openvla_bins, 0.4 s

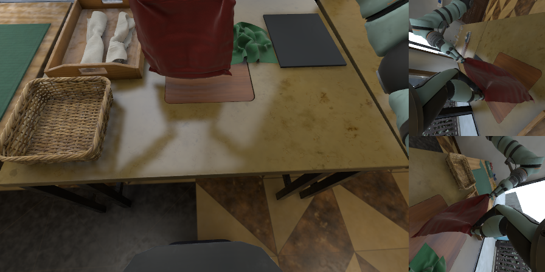R 58 -308 418, -4 12 99, -100 4 -4, 0, tips 13 42 104, 13 52 105, 5 37 54. L -146 -301 411, -3 13 99, -100 4 -4, 0, tips 12 -38 105, 14 -49 106, 5 -38 53. Base. Head -3 46. Camera 482, 1 -48 -88

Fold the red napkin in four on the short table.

129 151 131 125 128 128 1 128 128 128 128 128 128 128 128 128 129 152 131 125 128 127 0 128 128 128 128 128 128 128 128 128 128 128 128 128 128
